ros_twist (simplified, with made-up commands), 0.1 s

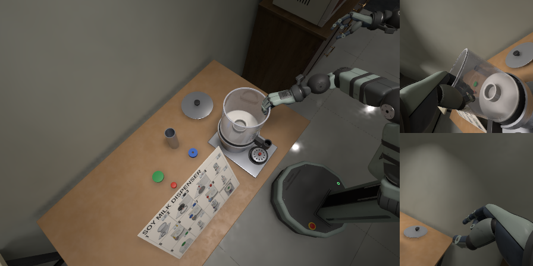R 531 -256 410, 40 62 -68, 86 -1 50, 18, tips 12 18 105, 13 61 106, 5 36 62, -9 34 55. L 555 165 302, 13 31 -94, -68 -66 -31, 0, tips 13 -35 104, 18 -45 104, 2 -44 105, -10 -47 101. Base. Camera 458 649 1030, 29 -29 -91, -75 -66 -3

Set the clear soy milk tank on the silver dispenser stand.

right_twist: {linear: {x: 0.006, y: 0.002, z: -0.002}, angular: {x: 0.00, y: 0.00, z: 0.00}}
right_gripper: {position: 0.018}
right_thumb: {thumb_x: 0.000, thumb_y: 0.000, thumb_z: 0.000}
right_index: {index_x: 0.000, index_y: 0.000, index_z: 0.000}
right_middle: {middle_x: 0.000, middle_y: 0.000, middle_z: 0.000}
right_ring: {ring_x: 0.000, ring_y: 0.000, ring_z: 0.000}
left_twist: {linear: {x: 0.006, y: -0.001, z: -0.003}, angular: {x: 0.00, y: 0.00, z: 0.00}}
left_gripper: {position: 0.000}
left_thumb: {thumb_x: 0.000, thumb_y: 0.000, thumb_z: 0.000}
left_index: {index_x: 0.000, index_y: 0.000, index_z: 0.000}
left_middle: {middle_x: 0.000, middle_y: 0.000, middle_z: 0.000}
left_ring: {ring_x: 0.000, ring_y: 0.000, ring_z: 0.000}
cmd_vel: {linear: {x: 0.000, y: 0.000}, angular: {z: 0.00}}
